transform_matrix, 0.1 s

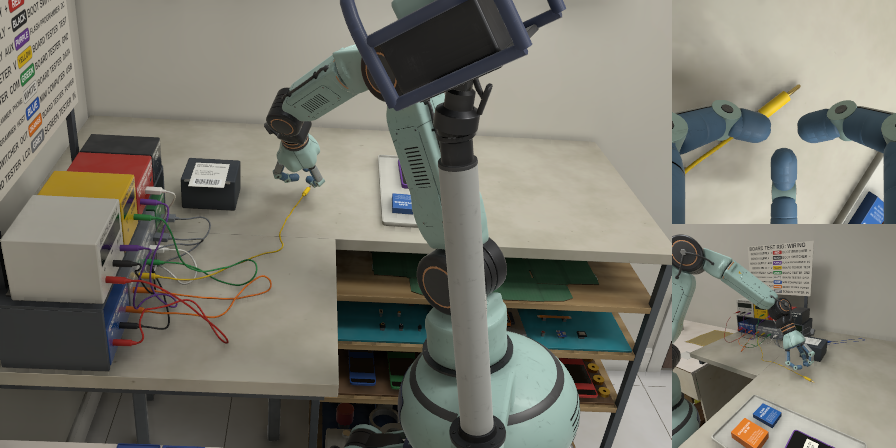R 382 -336 903, 3 -54 -84, -84 -46 27, 20, tips 0 -18 133, 16 9 133, -15 9 132. Base. Camera -117 1117 1683, 24 -83 -51, -95 -31 6
matrix: 0.538 -0.843 0.029 0.382 -0.699 -0.465 -0.544 -0.336 0.472 0.272 -0.838 0.903; gripper: 0.020; thumb: 0.000 -0.018 0.133; index: 0.016 0.009 0.133; middle: -0.015 0.009 0.132
base: 0.000 0.000 0.000

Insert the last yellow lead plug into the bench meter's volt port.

matrix: 0.513 -0.858 0.010 0.383 -0.717 -0.435 -0.545 -0.339 0.472 0.272 -0.838 0.879; index: 0.016 0.009 0.132
